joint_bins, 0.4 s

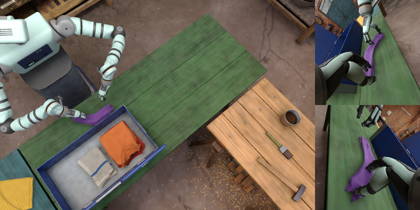R joints 58 36 -46 115 68 -92 59, 492 -20 26, 1 0 -100, 75 66 1, 58, tips 13 4 104, 18 75 106, 3 75 105. L joints 51 63 -29 115 105 -81 13, 499 180 77, 0 0 -100, -48 88 0, 24, tips 13 -21 104, 18 -58 106, 3 -58 105. Torso joints 158. Base. Camera 1084 82 1470, -23 21 -95, 63 77 2

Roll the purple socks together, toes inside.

123 127 127 127 120 135 123 185 128 128 128 128 128 128 128 128 128 128 128 128 128 128 128 128 76 128 128 128 128 128 128 128 128 128 128 128 128 128
